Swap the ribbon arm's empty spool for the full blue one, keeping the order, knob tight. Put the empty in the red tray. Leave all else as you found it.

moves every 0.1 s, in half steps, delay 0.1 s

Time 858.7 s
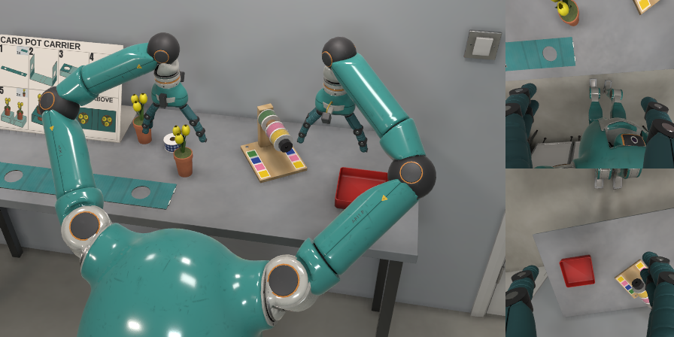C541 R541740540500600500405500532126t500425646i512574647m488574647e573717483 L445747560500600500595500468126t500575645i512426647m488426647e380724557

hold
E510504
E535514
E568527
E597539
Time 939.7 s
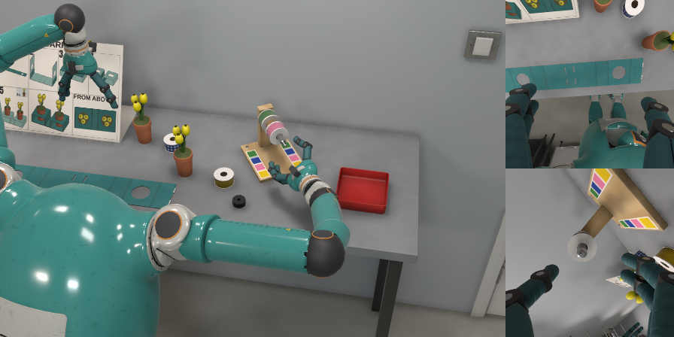C541 R516787585464508593436570469078t500452645i512548647m488547646e530750465 L385746596500600500595500468126t500575645i512426647m488426647e319723593

R490504559506504502500e509476580
R483498551
R484502541
R484500538e502500538
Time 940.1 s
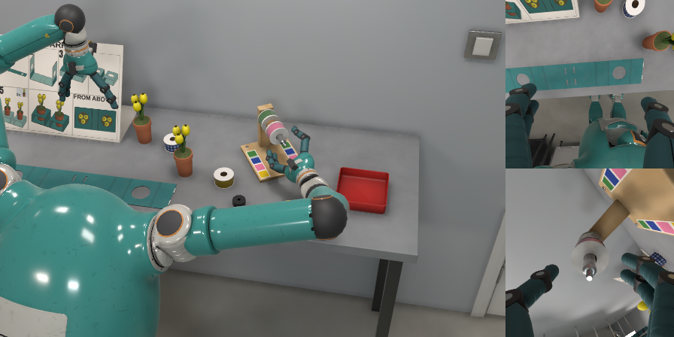C541 R515788597465500593434571475078t500452645i512548647m488547646e532744483 L385747596500600500595500468126t500575645i512426647m488426647e319724593

R485500537
R488500527e502506523
R492498516
hold
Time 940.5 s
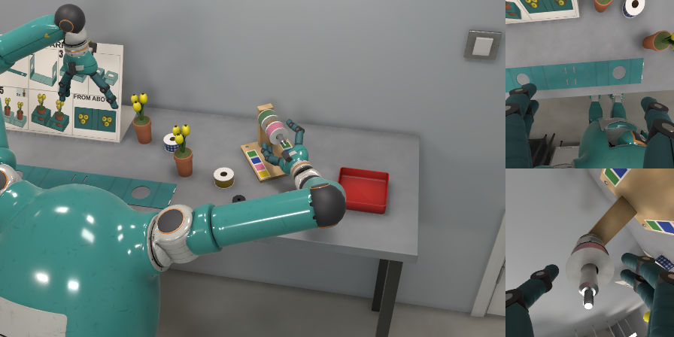C541 R511788605465499594434571475078t500452645i512548647m488547646e532744490 L385746596500600500595500468126t500575645i512426647m488426647e319723593

R500500503
hold
R500500500
Rt500505500i500496500m500496500
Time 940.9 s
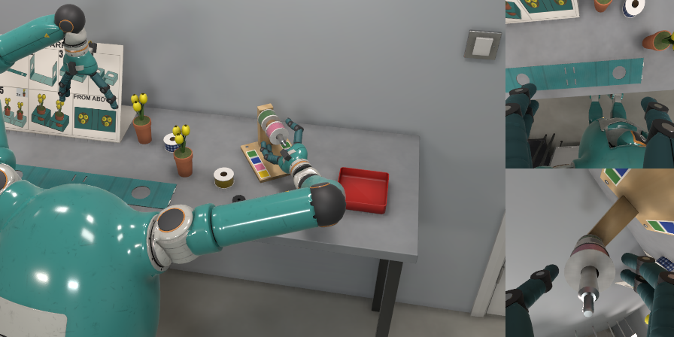C541 R511788606465500594434571475078t500452645i512548647m488547646e532744491 L385747596500600500595500468126t500575645i512426647m488426647e319723593

Rt500506500i500495500m500495500
Ri500495500m500495500
Rt500505500i500495500m500495500
Rt500504500i500495500m500495500
Rt500504500i500495500m500495500
Rt500505500i500495500m500495500
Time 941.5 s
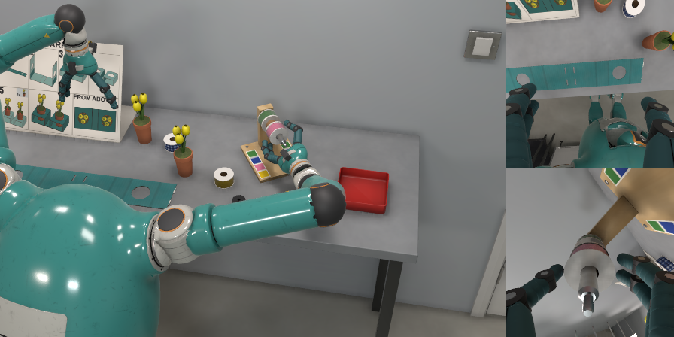C541 R511788606465500594434571475064t500459645i512541647m488541646e532744491 L385747596500600500595500468126t500575645i512426647m488426647e319723593

Rt500505500i500495500m500495500
Rt500505500i500495500m500495500
Rt500505500i500495500m500495500
Rt500499500i500495500m500495500
Rt500499500i500500499m500495500
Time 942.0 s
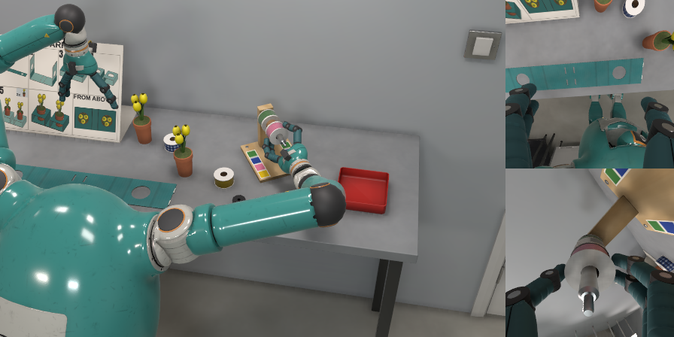C541 R511788606465500594434571475052t500465646i512535647m488534647e532744491 L385747596500600500595500468126t500575645i512426647m488426647e319723593

Rt500504500i500498500m500498500
Rt500511498i500495499m500497499
Rt500516497i500491499m500493499
Ri500489498m500491498
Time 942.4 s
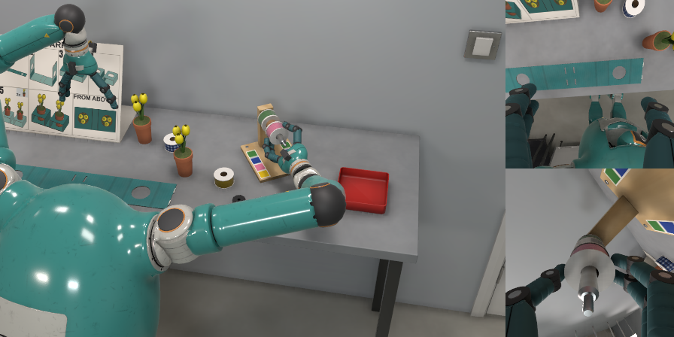C541 R511788606465500594434571475051t500466645i512534647m488533647e532744491 L385747596500600500595500468126t500575645i512426647m488426647e319723593

Rt500514497m500489498
Ri500488498
Ri500489498
Rm500490498
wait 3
R500500497
R503502487
R509502476e502510470
R513502469
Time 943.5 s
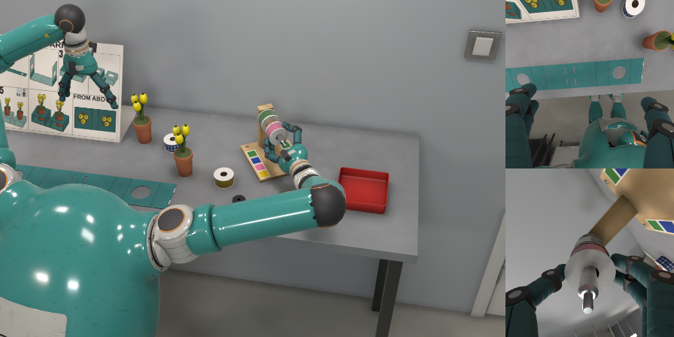C541 R511788606465500594434571475049t500466645i512534646m488532646e532744490 L385747596500600500595500468126t500575645i512426647m488426647e319723593

R511500468
R513500469
R512502471
R512502471
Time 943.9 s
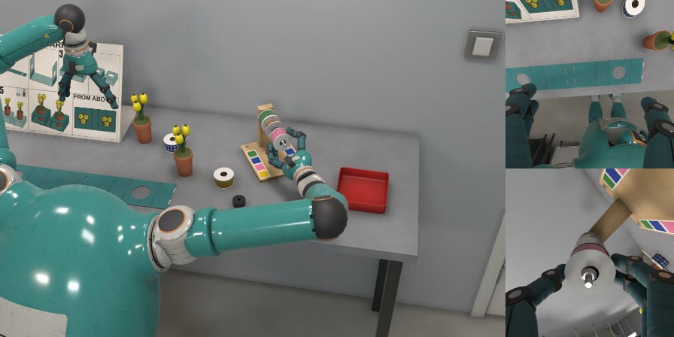C541 R514788598465500594434571475049t500466645i512533646m488532646e532746482 L385746596500600500595500468126t500575645i512426647m488426647e320724593

R513500469
R514500468
R511500468e496496473
R510500469
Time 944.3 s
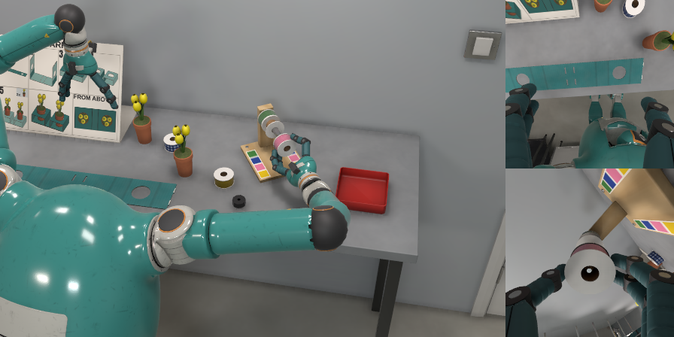C541 R517788592465500594434571475049t500466645i512533646m488532646e531746475 L385747596500600500595500468126t500575645i512426647m488426647e320724593

R512500471
R508502475494498498500
R504498480488498495500
R502496473481500492500
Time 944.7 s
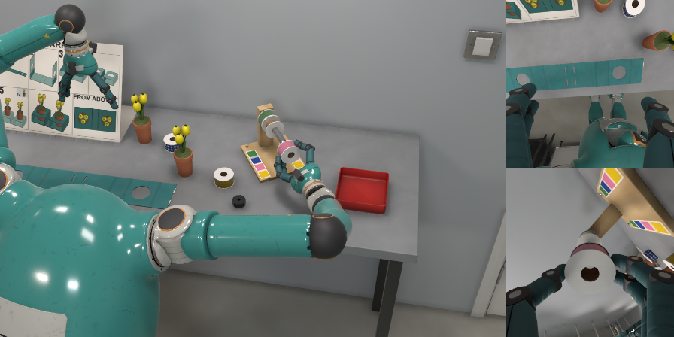C541 R519788585464502593434571474049t500466645i512533646m488532646e530746469 L385747596500600500595500468126t500575645i512426647m488426647e319723593

R501496467475500489500e481488451
R499496473472500490500
R497498482469500490500
R496498489471500488500
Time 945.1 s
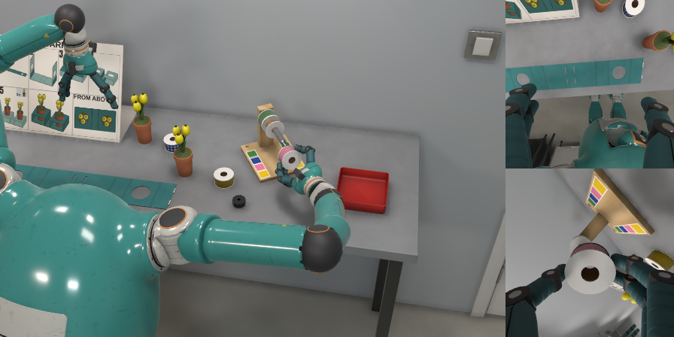C541 R519788579465520592439569462049t500466645i512533646m488532646e527744460 L385746596500600500595500468126t500575645i512426647m488426647e319723593

R495498491471500488500
R494500492471500488500
R492502491471500488500
R491502492471500491500
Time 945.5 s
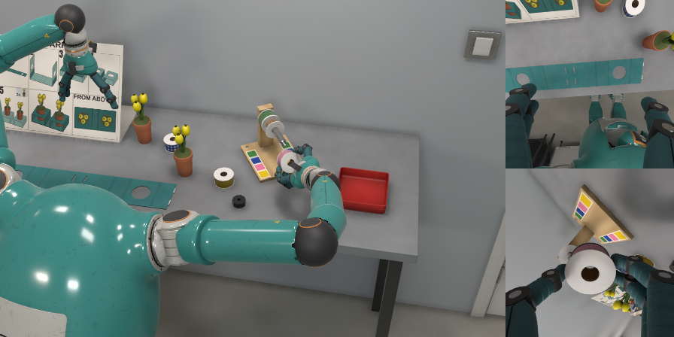C541 R518788577468543585445564447049t500466645i512533646m488532646e524736459 L385747596500600500595500468126t500575645i512426647m488426647e319723593

R491502495471500491500
R491504498471500488500
R490506497471500488500
R488508495471500488500
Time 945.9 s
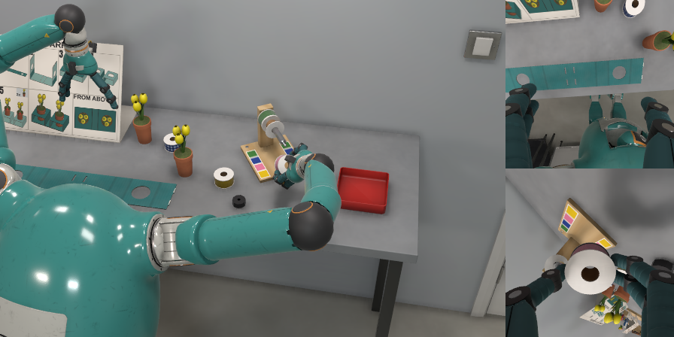C541 R516789575472560575449557435049t500466645i512533646m488532646e522729462 L385747596500600500595500468126t500575645i512426647m488426647e319723593

R488508498471500488500e494478532
R490510499471500491500
R489510501471500491500
R489510501471500488500
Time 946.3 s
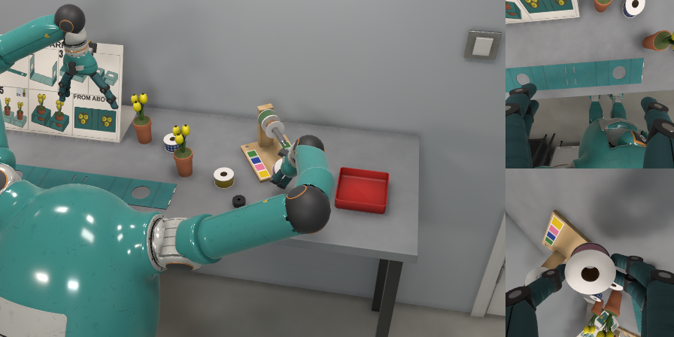C541 R514792574478577559454545424049t500466645i512533646m488532646e521725469 L385747596500600500595500468126t500575645i512426647m488426647e319723593

R490512502472500487500
R490510502475502489500
R493510502476502491500e490484546
R490512502475500489500
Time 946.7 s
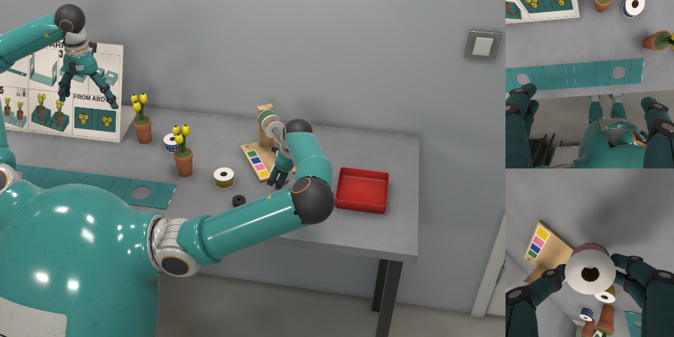C541 R512795574486591539456529415049t500466645i512533646m488532646e523727478 L385747596500600500595500468126t500575645i512426647m488426647e319723593

R486516504472500490500
R482520506472500490500e461456574
R482530506472498490500e468476575
R484540507472500490500e473492576
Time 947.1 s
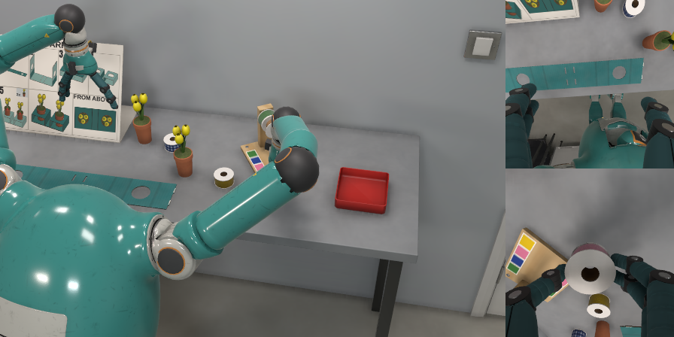C541 R510799574493598520458515411049t500466645i512533646m488532646e516717492 L385746596500600500595500468126t500575645i512426647m488426647e319723593

R489550507474500491500e477506574
R493546505482500493500e489514553
R496536502e505522525
R500522500
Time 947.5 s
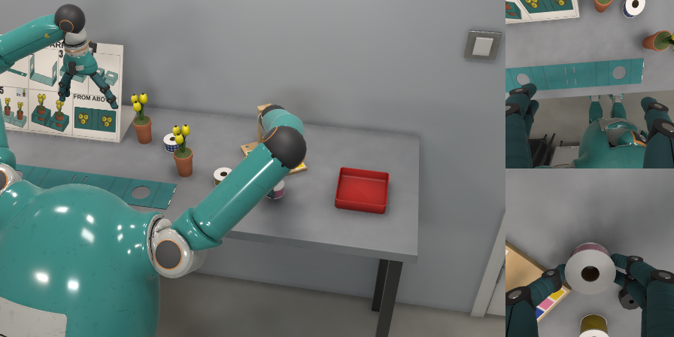C541 R507807575499600502459501409049t500466645i512533646m488532646e511718507 L385747596500600500595500468126t500575645i512426647m488426647e319723593

hold
hold
hold
hold
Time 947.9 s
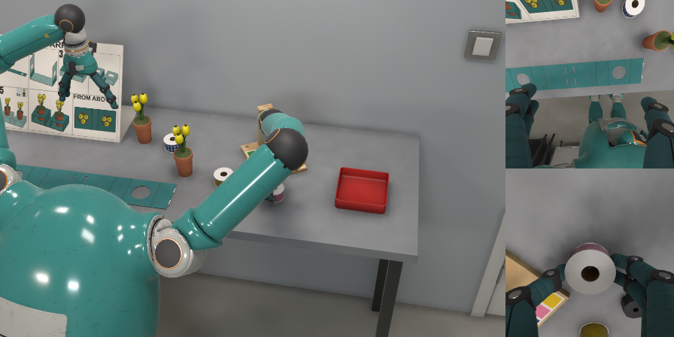C541 R507811575500600501459501409049t500466645i512533646m488532646e512720508 L385746596500600500595500468126t500575645i512426647m488426647e319724593

R500502500e506506499
hold
R500504500e508510499
hold
R500502500e510512498
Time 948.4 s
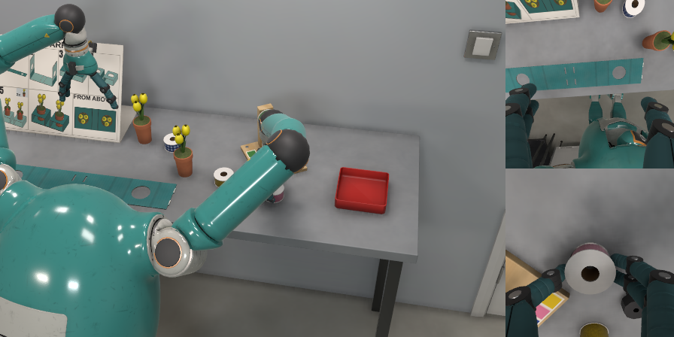C541 R507812575500600501459501409049t500466645i512533646m488532646e513721508 L385747596500600500595500468126t500575645i512426647m488426647e319723593

R500502500
R500504500e508512499
R500504500
R500504500
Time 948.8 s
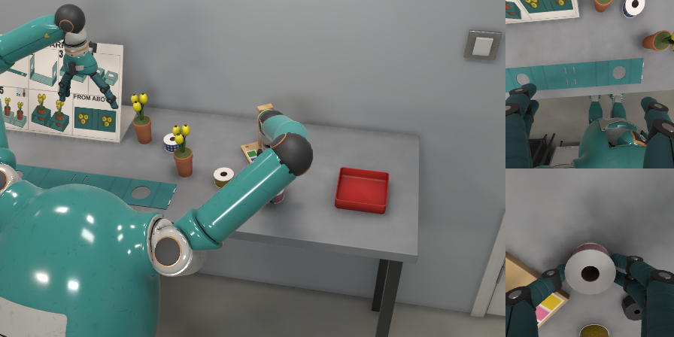C541 R507812575500600501459501409049t500466645i512533646m488532646e515723507 L385747596500600500595500468126t500575645i512426647m488426647e319724593

R500500500
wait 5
Rt500511498i500492499m500492499
Rt500504500i500497500m500497500
Rt500499500i500501500m500501500
Rt500498500i500502500m500502500
Rt500497500i500503500m500503500
Rt500496500i500504500m500504500
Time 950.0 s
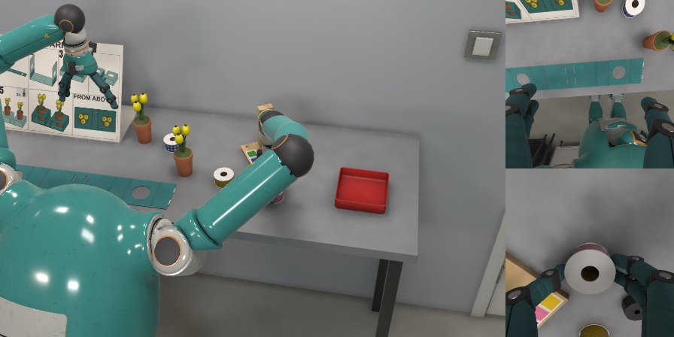C541 R507812575500600501459501409053t500464646i512535647m488534647e515723507 L385747596500600500595500468126t500575645i512426647m488426647e319724593

Rt500489500i500511500m500513500
hold
Rm500508500
Rm500503500
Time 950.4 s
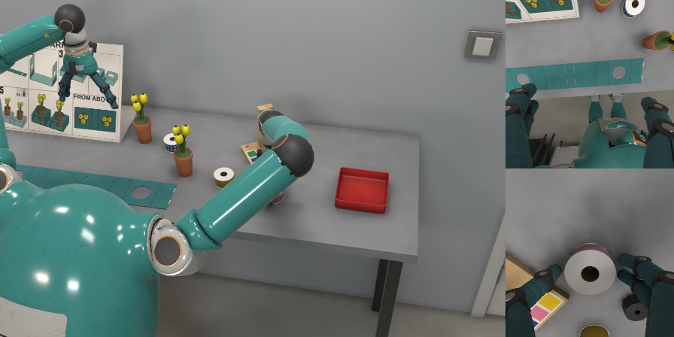C541 R507813575500600501459501409073t500454646i512545647m488545647e515723507 L385747596500600500595500468126t500575645i512426647m488426647e319724593

hold
hold
R501470496510500506500
R503444490521500510500
R508448484528500510500
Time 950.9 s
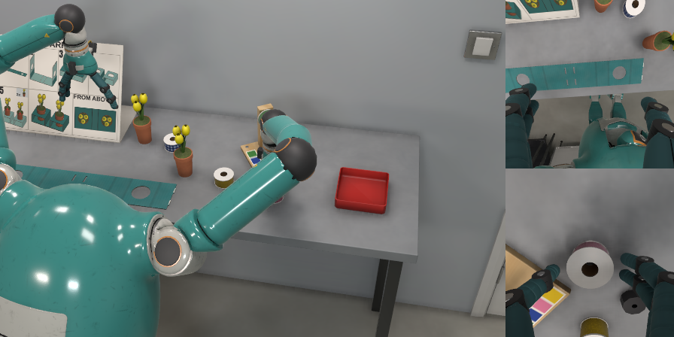C541 R507808575497600506459505409076t500453646i512546647m488546647e517723504 L385747596500600500595500468126t500575645i512426647m488426647e319724593

R513466482529500512500
R515480482529500512500
R514486483529500512500
R513486487529500512500
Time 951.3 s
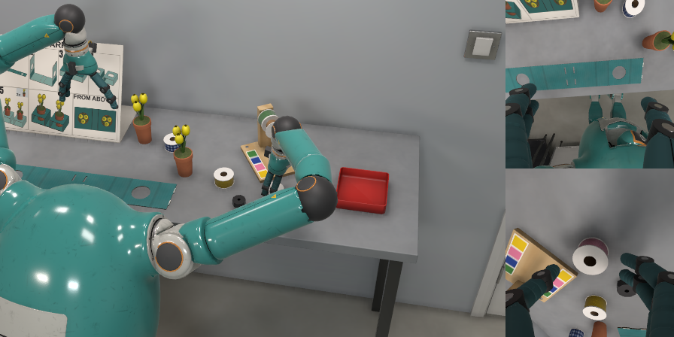C541 R509801572490596526458519411076t500453646i512546647m488546647e526733484 L385747596500600500595500468126t500575645i512426647m488426647e319724593

R511486491529500512500
R511486493529500512500
R511484496529500512500
R510484501529500512500
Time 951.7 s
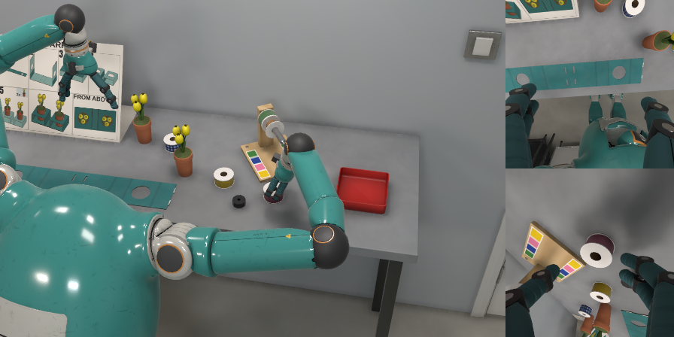C541 R512798570481585549455537419076t500453646i512546647m488546647e532753469 L385747596500600500595500468126t500575645i512426647m488426647e319724593

R509486505531500510500
R509486508531500510500e494556466
R509486508529500512500
R511486509529500512500
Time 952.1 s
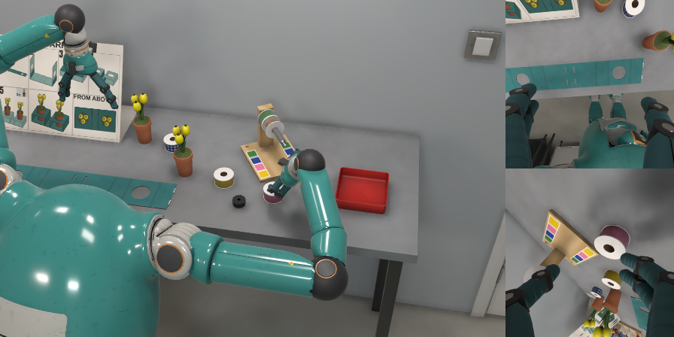C541 R514794572475570567451550429076t500453646i512546647m488546647e532768460 L385747596500600500595500468126t500575645i512426647m488426647e319724593

R509488511529500512500
R510490513529500512500
R510490513529500512500
R511490515529500512500
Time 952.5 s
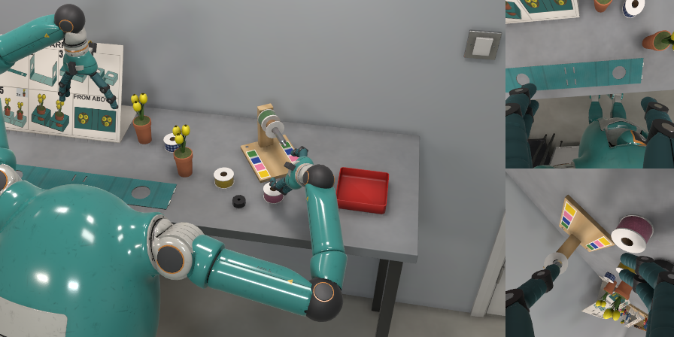C541 R516791574470551580447561441076t500453646i512546647m488546647e529780456 L385746596500600500595500468126t500575645i512426647m488426647e319724593

R510492516529500512500
R507494516531500510500
R507496519531500510500
R505498525529500512500
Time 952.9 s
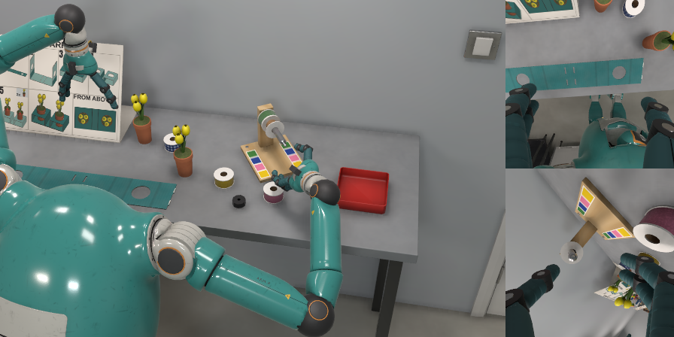C541 R518789578466529589441568456076t500453646i512546647m488546647e526794456 L385747596500600500595500468126t500575645i512426647m488426647e319724593

R503498534531500513500
R498500546531500513500
R491502555528500510500
R484502557516500506500
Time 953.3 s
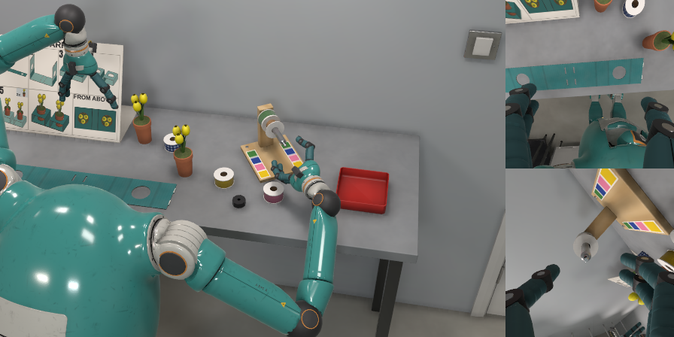C541 R518788587464505593435570471076t500453646i512546647m488546647e520810463 L385747596500600500595500468126t500575645i512426647m488426647e319724593

R479502556
R482500550
R486500545
R485500542
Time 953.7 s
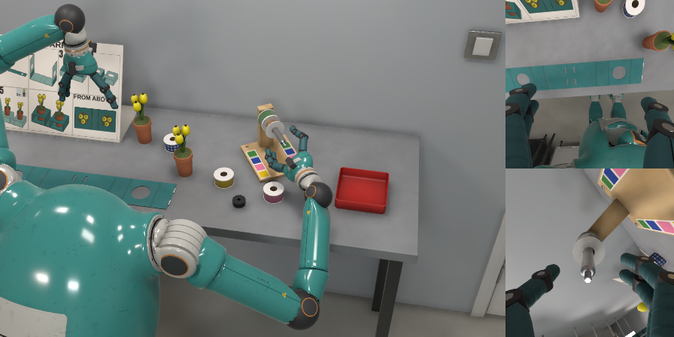C541 R514788599464500593434571475076t500453646i512546647m488546647e520814474 L385747596500600500595500468126t500575645i512426647m488426647e319724593

R484500541
R487500541
R486500538
R490500528
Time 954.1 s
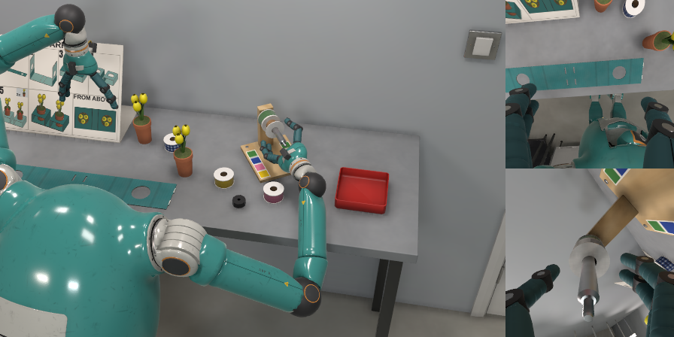C541 R510788608464500593434571475076t500453646i512546647m488546647e522813482 L385747596500600500595500468126t500575645i512426647m488426647e319724593

R495500519
R498500509
hold
hold
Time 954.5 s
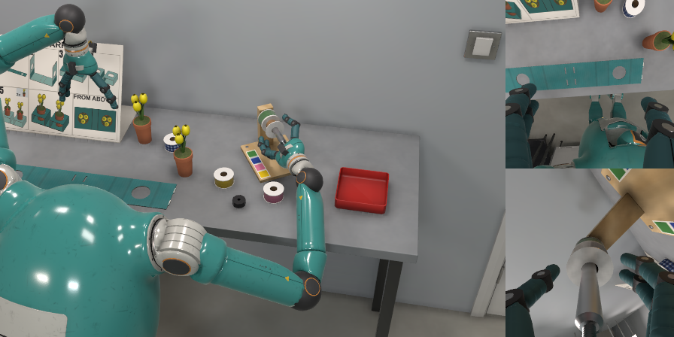C541 R509788611464500593434571474076t500453646i512546647m488546647e522812486 L385747596500600500595500468126t500575645i512426647m488426647e319724593

Rt500504500i500496500m500496500
Rt500505500i500495500m500495500
R499500502i500495500
Rt500505500i500495500m500495500
Rt500504500i500495500m500495500
Rt500505500i500495500m500495500
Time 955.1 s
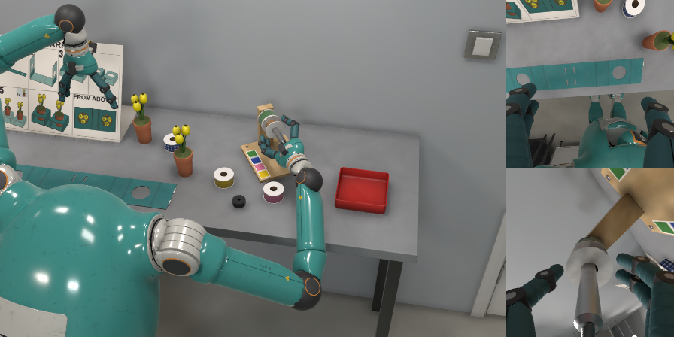C541 R509788611464500593434571474064t500459646i512540647m488540647e522812486 L385747596500600500595500468126t500575645i512426647m488426647e319724593

Rt500505500i500495500m500495500
Rt500505500i500495500m500495500
Rt500505500i500495500m500495500
Rt500505500i500495500m500495500
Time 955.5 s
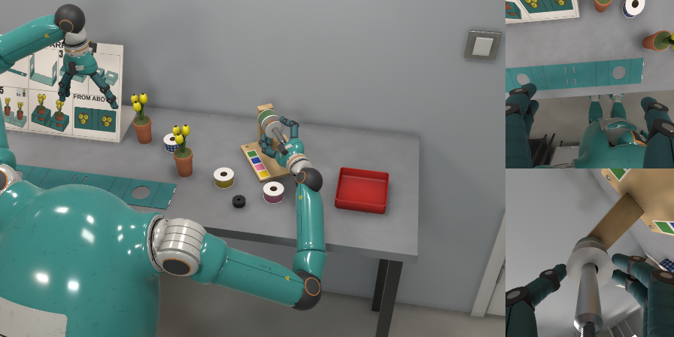C541 R509788611464500593434571475053t500464646i512535647m488535647e522812486 L385747596500600500595500468126t500575645i512426647m488426647e319724593

Rt500500499i500495500m500495500
Rt500503499i500498499m500498499
Rt500508498i500496499m500495499
Rt500513498i500494499m500493499
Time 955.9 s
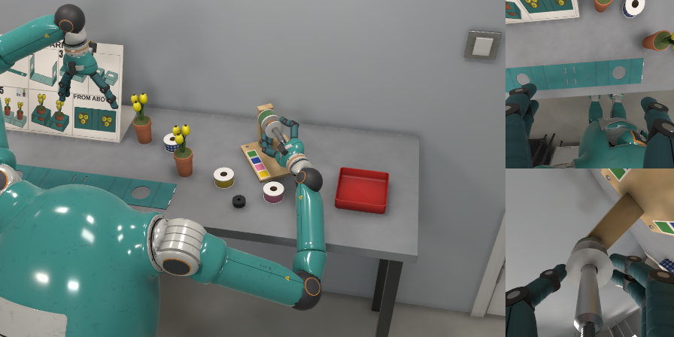C541 R509788611464500593434571474050t500465645i512532646m488532647e522812486 L385747596500600500595500468126t500575645i512426647m488426647e319724593

Ri500493499m500493499
R500500500t500512498i500492499m500492499
Rt500511498i500492499m500492499
Rt500511498i500493499m500493499
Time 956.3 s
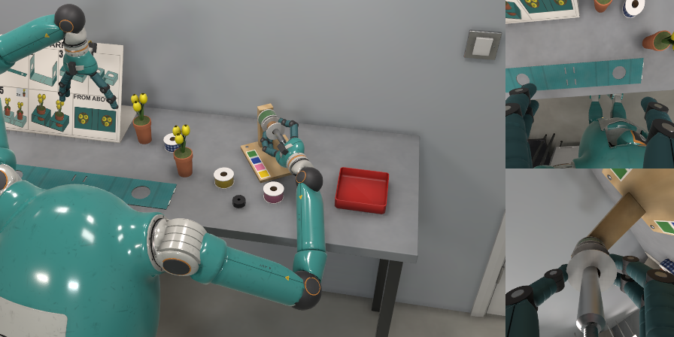C541 R509787612464500593434571475038t500471645i512527646m488527646e522812487 L385747596500600500595500468126t500575645i512426647m488426647e319724593

Rt500510498i500493499m500493499
Rt500510498i500494499
Rt500510498i500494499m500495499
Rt500509498m500495499
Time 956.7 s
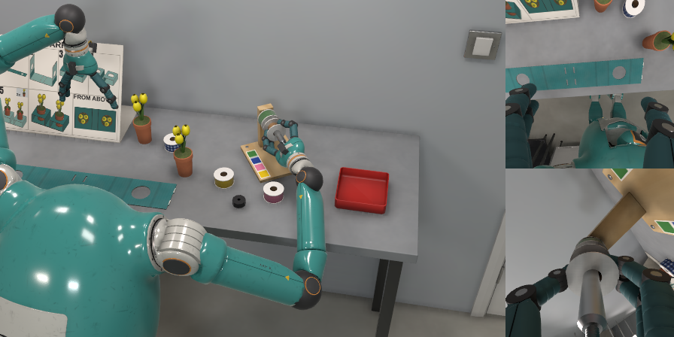C541 R509787612464500593434571475029t500476644i512522645m488521645e522812487 L385747596500600500595500468126t500575645i512426647m488426647e319724593

Rt500509498
hold
R501500496i500495499
R505500491
R510500479502502501500
R511500468
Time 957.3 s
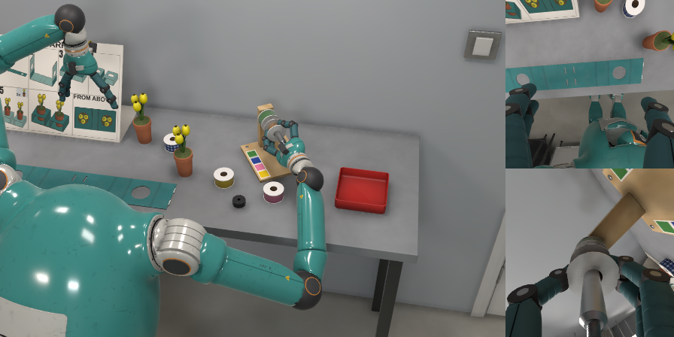C541 R510787611464501593434571474027t500477644i512522645m488521646e522812486 L385747596500600500595500468126t500575645i512426647m488426647e319724593

R514500462
R516500462
R515500463
R515500463
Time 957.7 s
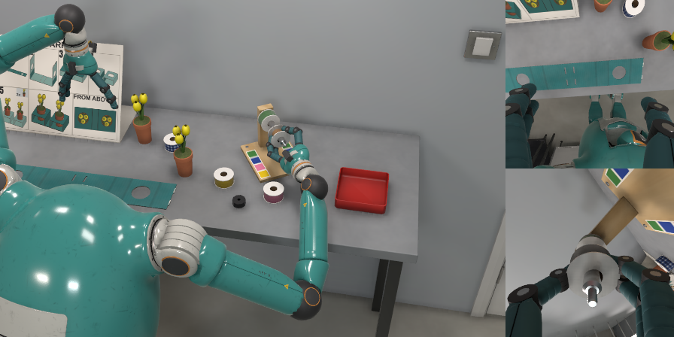C541 R513787603465500594433570475027t500478644i512522645m488521646e522813479 L385747596500600500595500468126t500575645i512426647m488426647e319724593

R515500460
R515500460e488510474
R514498462
R512500463
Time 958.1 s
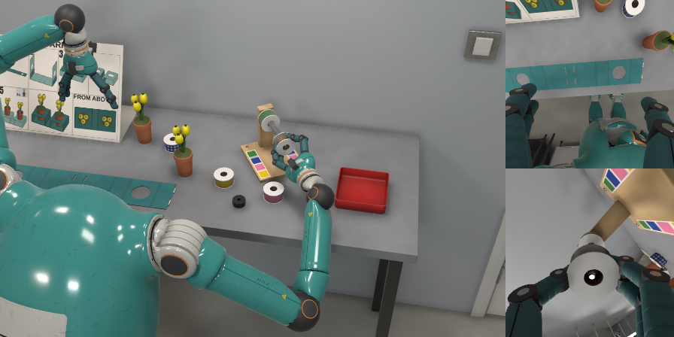C541 R516787595465500594434571475027t500478644i512522646m488522646e520814472 L385746596500600500595500468126t500575645i512426647m488426647e319724593

R512500463
R514500465
R516500474494500501500
R518500484487500500500
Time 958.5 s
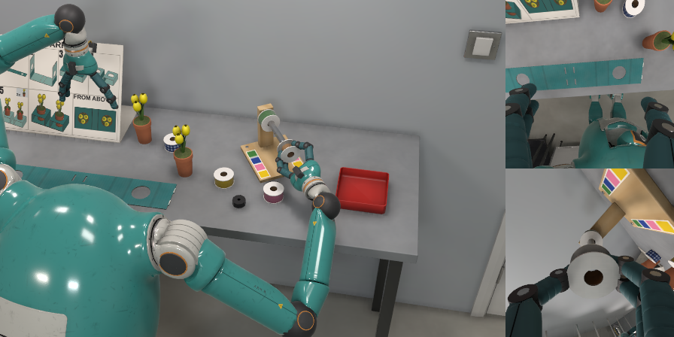C541 R519787587465500594434571475027t500478644i512522646m488522646e518815466 L385747596500600500595500468126t500575645i512426647m488426647e319724593

R523500485477500499500
R531498482470500501500
R534496484467504501500
R534496487469508500500
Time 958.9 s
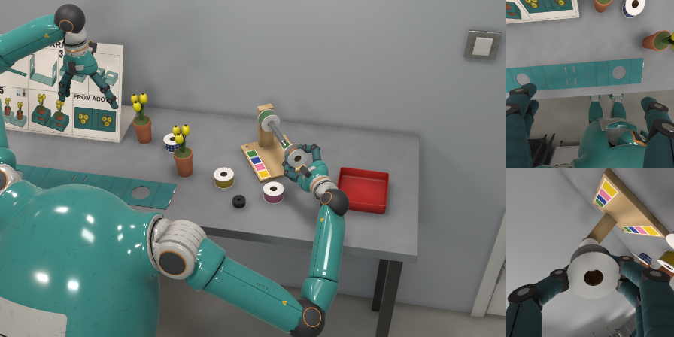C541 R524787583465514593433566465027t500478644i512522646m488522646e523805462 L385747596500600500595500468126t500575645i512426647m488426647e319724593

R535498490469508500500
R535500490469510500500
R533500491469510500500
R534500494469510500500t500506498m500494498
